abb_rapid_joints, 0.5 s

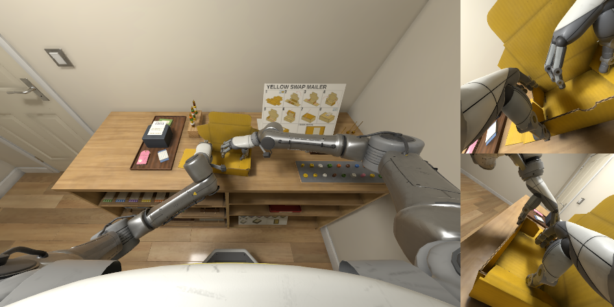R joints 56 45 -76 103 86 -28 -26, 582 -14 57, 4 25 -97, 13 96 26, 75, tips 12 7 134, 25 98 136, 7 99 135, -12 99 132. L joints 17 22 -50 115 -19 -81 62, 570 102 63, 27 2 -96, -96 -5 -27, 102, tips 9 6 133, 25 -111 135, 7 -112 135, -12 -111 131. Torso joints 835. Base. Head 0 52. Camera 128 0 667, 62 0 -79, 0 -100 0
T_ROB_R: MoveAbsJ [55.8,45.0,-75.9,103.4,86.2,-27.5,-25.7], vmax, fine, tool0;
T_ROB_R: g_MoveTo 74.9;
T_ROB_R: Set_thumb [11.5,7.4,133.9];
T_ROB_R: Set_index [24.7,98.5,135.6];
T_ROB_R: Set_middle [6.6,98.6,135.3];
T_ROB_R: Set_ring [-11.6,99.3,131.6];
T_ROB_L: MoveAbsJ [16.8,22.2,-49.7,114.8,-18.6,-80.8,61.6], vmax, fine, tool0;
T_ROB_L: g_MoveTo 101.6;
T_ROB_L: Set_thumb [9.3,6.3,133.2];
T_ROB_L: Set_index [24.9,-110.6,135.4];
T_ROB_L: Set_middle [6.7,-112.5,134.9];
T_ROB_L: Set_ring [-11.7,-111.5,131.3];
Set_torso [834.9];
Set_base [0.0,0.0,0.0];
Set_head [0.0,51.9];

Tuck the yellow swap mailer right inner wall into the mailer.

T_ROB_R: MoveAbsJ [50.1,52.7,-61.7,109.2,106.4,-28.6,-43.1], vmax, fine, tool0;
T_ROB_R: g_MoveTo 81.8;
T_ROB_R: Set_thumb [10.5,1.4,133.9];
T_ROB_R: Set_index [24.6,98.2,135.6];
T_ROB_R: Set_middle [6.6,99.2,135.4];
T_ROB_R: Set_ring [-11.6,99.7,131.6];
T_ROB_L: MoveAbsJ [17.1,22.1,-49.1,114.1,-15.8,-81.5,61.0], vmax, fine, tool0;
T_ROB_L: g_MoveTo 86.5;
T_ROB_L: Set_thumb [9.0,5.2,133.5];
T_ROB_L: Set_index [24.8,-110.3,135.8];
T_ROB_L: Set_middle [6.6,-96.9,137.4];
T_ROB_L: Set_ring [-11.2,-111.3,131.3];
Set_torso [834.0];
Set_base [-0.1,0.1,0.0];
